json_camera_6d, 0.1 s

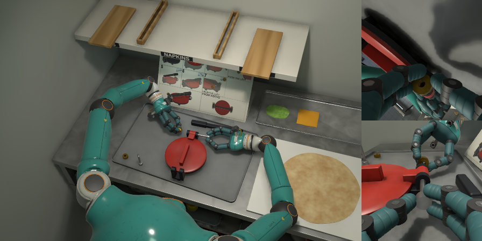R 121 69 1634, -92 -10 38, 32 -76 56, 8, tips 0 -14 146, 12 10 146, -12 12 147. L -16 36 1678, 55 83 -12, 49 -20 85, 11, tips 0 18 146, 12 -3 145, -12 -17 147. Base. Camera 1374, -7 -62 -78
{"right": {"position": [0.121, 0.069, 1.634], "rotation": [-0.237, -0.641, -0.730, 0.318, -0.762, 0.565], "gripper": 0.008, "thumb": [0.000, -0.014, 0.146], "index": [0.012, 0.010, 0.146], "middle": [-0.012, 0.012, 0.147]}, "left": {"position": [-0.016, 0.036, 1.678], "rotation": [-0.676, 0.527, 0.516, 0.488, -0.205, 0.849], "gripper": 0.011, "thumb": [0.000, 0.018, 0.146], "index": [0.012, -0.003, 0.145], "middle": [-0.012, -0.017, 0.147]}, "base": [0.000, 0.000, 0.000]}

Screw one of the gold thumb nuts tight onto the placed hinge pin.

{"right": {"position": [0.117, 0.069, 1.637], "rotation": [-0.212, -0.640, -0.739, 0.318, -0.760, 0.567], "gripper": 0.000, "thumb": [0.000, -0.007, 0.143], "index": [0.012, 0.008, 0.145], "middle": [-0.012, 0.004, 0.144]}, "left": {"position": [-0.016, 0.036, 1.678], "rotation": [-0.676, 0.527, 0.516, 0.488, -0.205, 0.848], "gripper": 0.000, "thumb": [0.000, 0.014, 0.144], "index": [0.012, -0.003, 0.145], "middle": [-0.012, -0.011, 0.145]}, "base": [0.000, 0.000, 0.000]}
